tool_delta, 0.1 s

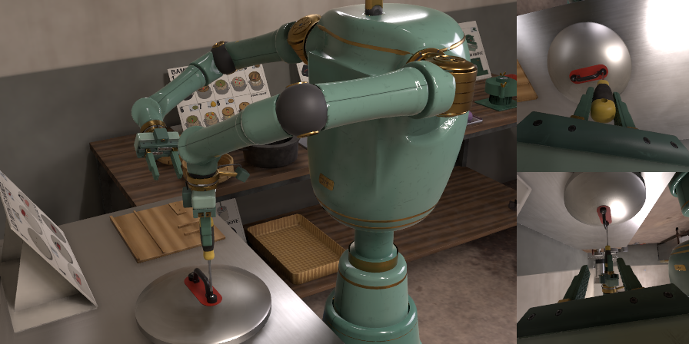R -248 645 1437, 31 48 -82, 89 16 44, 50. L -135 689 1201, -1 100 0, 7 0 -100, 33. Base. Camera 913, -1 41 91, 100 3 0

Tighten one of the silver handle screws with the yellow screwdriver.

R500500500 L500499497500500483467 B500500500
